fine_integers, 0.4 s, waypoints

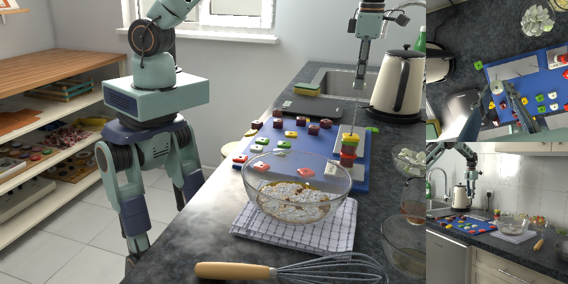R 500 373 176, 0 0 -100, 42 -91 0, 32. Base. Camera 966 -628 442, -67 62 -41, 68 73 0
49965,37332,17622,-30656,-6739,-45,3198,0,0,0

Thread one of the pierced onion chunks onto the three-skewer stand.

49793,37542,13934,-30654,-6741,-47,2972,1,0,0
